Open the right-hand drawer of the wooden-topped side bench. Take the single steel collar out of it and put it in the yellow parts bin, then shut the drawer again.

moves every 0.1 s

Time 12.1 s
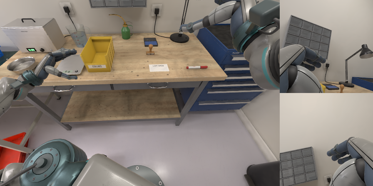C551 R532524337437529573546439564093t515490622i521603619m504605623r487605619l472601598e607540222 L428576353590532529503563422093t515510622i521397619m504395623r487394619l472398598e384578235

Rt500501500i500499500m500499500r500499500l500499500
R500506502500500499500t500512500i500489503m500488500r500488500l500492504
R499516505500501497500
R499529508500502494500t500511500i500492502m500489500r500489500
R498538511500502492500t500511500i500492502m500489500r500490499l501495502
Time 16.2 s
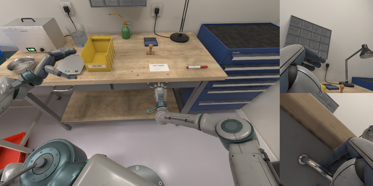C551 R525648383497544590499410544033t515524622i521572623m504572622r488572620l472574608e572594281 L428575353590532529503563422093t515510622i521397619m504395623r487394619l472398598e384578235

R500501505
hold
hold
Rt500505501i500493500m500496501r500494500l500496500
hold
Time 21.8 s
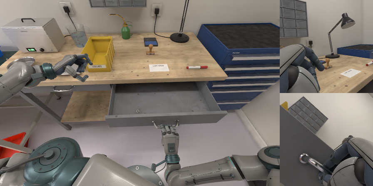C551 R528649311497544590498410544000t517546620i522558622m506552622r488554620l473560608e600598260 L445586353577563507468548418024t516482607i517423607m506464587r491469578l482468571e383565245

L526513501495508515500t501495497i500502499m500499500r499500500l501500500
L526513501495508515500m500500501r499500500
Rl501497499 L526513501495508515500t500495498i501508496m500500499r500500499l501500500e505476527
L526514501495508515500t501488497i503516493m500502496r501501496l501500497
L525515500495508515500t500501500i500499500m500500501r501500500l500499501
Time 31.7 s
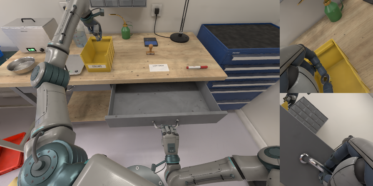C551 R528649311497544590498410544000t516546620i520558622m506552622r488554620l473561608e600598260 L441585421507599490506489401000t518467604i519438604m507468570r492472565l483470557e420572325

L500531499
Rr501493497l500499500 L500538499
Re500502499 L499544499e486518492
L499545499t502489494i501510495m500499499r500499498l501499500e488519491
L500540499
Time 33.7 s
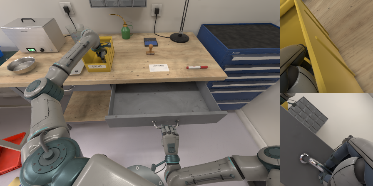C551 R528649311497544590498410544000t516546620i520558622m506552622r488554620l473561608e600598260 L441621421507599490506489401016t517478606i517426605m507467573r493471567l483469558e411585319

Lt497512504i497487506m499498512r499499505l500500507
Lt499507502i498492505m499497508r499500503l499498509
Li499492504m500498506r499499503
Lt500501500m500498504r500499503
L499505500i499491502m500499503r500499503l501499504
Lr500499503l501499503
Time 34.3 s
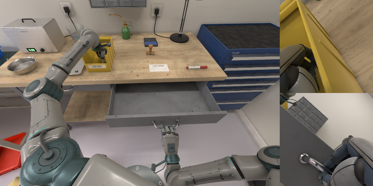C551 R528649311497544590498410544000t516546620i520558622m506552622r488554620l473561608e600598261 L441620421508599491506490401030t515487609i516420610m506464586r492469575l482468568e410585319

L499506500i499491501
L499504500i499491501r500500502
L499496500
L499484500499500500500i499492501
L500468500i499500500e506493505
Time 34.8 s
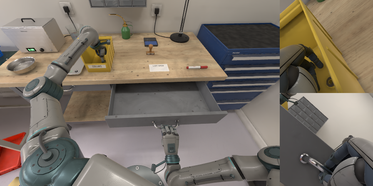C551 R528649311497544590498410544000t516547620i520558622m506552622r488554620l473561608e600598260 L441615420508599490506490401035t515487609i515411611m506464587r492469579l482467570e411583319

Rr501494498l501498500 L500456499i500505499e509490507
L500452499i501506499e511486509
Rl500497499 L500449499e514484509
Rl500495499 L501449497
L501450493i500501500
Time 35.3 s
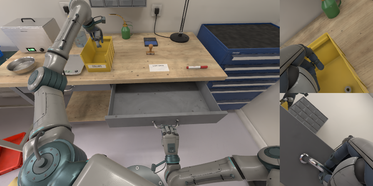C551 R528649311497544590498410544000t516546620i520558622m506552622r488554620l473560608e600598260 L441588420508599490506490401032t515487609i515417610m506464587r492469579l482467570e417576323

Rl500498500 L501455482
L502462470
L502471465
Rl501496499 L502477466
L502483473
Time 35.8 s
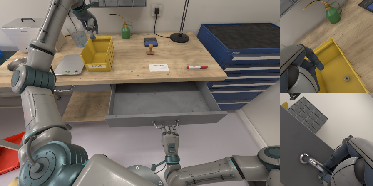C551 R528649311497544590498410544000t516546620i520558622m506552622r488554620l473560608e600598260 L442570404507599491506490401032t515487609i515417610m506464587r492469579l482467570e411570319

L502489482
Rl500498500 L501495490
hold
hold
Rt506534475l500495499
hold
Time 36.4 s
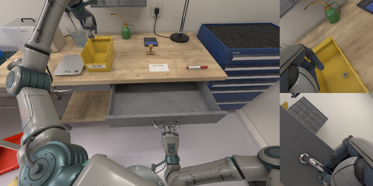C551 R528649311497544590498410544000t516546620i520558622m506552622r488554620l473560608e600598260 L442568401507599490505490401032t515487609i515417610m506464587r492469579l482467570e409570317

hold
R499500508
R499500519l501497499
R498499533t503532477m499491495r500498499l496499500
R497498543t505531478m499491495r500497498l500502500
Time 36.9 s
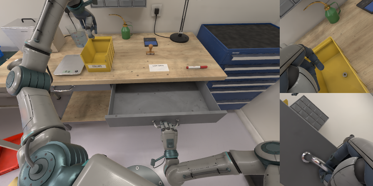C551 R528649318497544590498410544000t516548619i520555621m506550621r489549618l473557607e597596265 L442568401507599490505490401032t515487609i515417610m506464587r492469579l482467570e409570318

R497498555i499480491m499491495
R497498559
R497498560m500491495l500502500
R497497558t506532478e482494514 L500501501
R497497559r500501500l500502500e481498513
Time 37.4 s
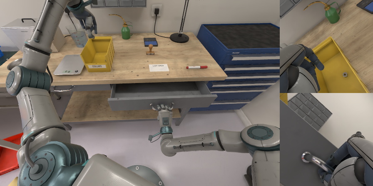C551 R527650346497544590498410544000t516548619i522554621m506549621r488546617l473560607e587590275 L442568401507599490505490401032t515487609i515417610m506464587r492469579l482467570e409570318

R497498559e482500511
R497498558l500502500
R497498556
R497497549l500502500
R498497539r500501500
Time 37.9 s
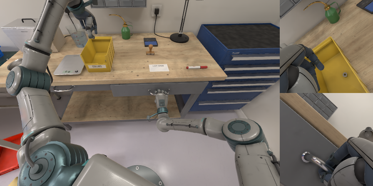C551 R526650375497544590498410544000t516549619i522554621m506549621r488547617l473562607e576592280 L442569401507599490505490401032t515487609i515417610m506464587r492469579l482467570e409570318

R498497530
R499497522t506532477
R499497518
R499497517r500501501l500501500
R499498516
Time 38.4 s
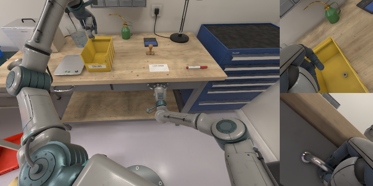C551 R525650386497544590498410544000t516549619i522554621m506549621r488548617l473563607e570595282 L442569401507599490505490401032t515487609i515417610m506464587r492469579l482467570e409570318

R499497514
R499497508r500499500
Rl499501501
hold
R500498506500500500500l500499500
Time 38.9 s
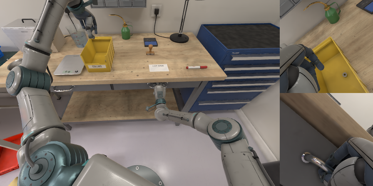C551 R525650389497544590498410544000t516548619i522554621m506548621r488548618l473565608e568596283 L442568401507599490505490401032t515487609i515417610m506464587r492469579l482467570e409570318

Rr500499500l500495499
Rl500495499
Rt506532478m499492496l500498500
R500498505t503517489i499492497m498501499r499509502l499506501
R500498503t500489501i501514502m498520503r499524503l499513500
R500498502t499465503i500528502m500532503r499532502l499517499
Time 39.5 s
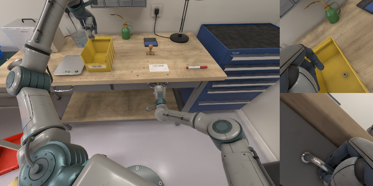C551 R525650388496544590498410544000t515547619i522554621m505552621r488556620l472566608e568596283 L442569401507599490505490401032t515487609i515417610m506464587r492469579l482467570e409570318

R500498500t499459503i500526503m499531503r500524500l499518498
R500497501t499470502i500530502m499526502r500521500l501512498
R501497503t500488499i499531499m499522500r500516500l501507498
R502498503i499532498m499524500r500518499l501504499
R502497502i499532497m499523500r500517499
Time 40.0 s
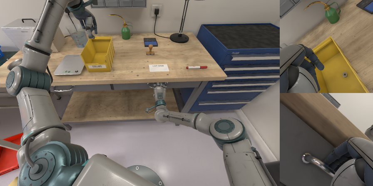C551 R525650386496544590498410544052t515510622i521575623m504579621r488583619l473585605e569595283 L442568401507599490505490401032t515487609i515417610m506464587r492469579l482467570e409570318

R502495497i499529495m499520500
R503493490i499526495m499516500r500507499e513493497
R503490482r500495501
R502488474i501498500m499510499r500491501
R502485469500500500500i501484504m499509499
